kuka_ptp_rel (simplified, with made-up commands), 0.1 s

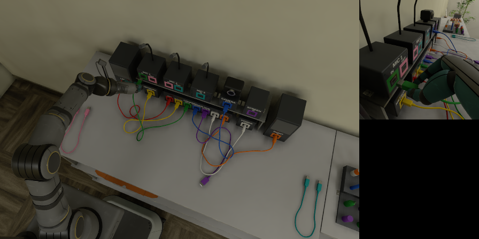R joints -21 25 -5 91 121 -54 -26, 609 20 147, 66 0 -75, -1 -100 -1, 3, tips 14 28 104, 13 50 106, 6 38 53. Torso joints 494. Base. Camera 165 -349 1000, 39 17 -91, 37 -93 -1

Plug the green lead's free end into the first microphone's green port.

PTP_REL {A1 0.11, A2 0.25, A3 0.01, A4 -0.34, A5 0.07, A6 0.04, A7 -0.15}
GRIP(0.0)
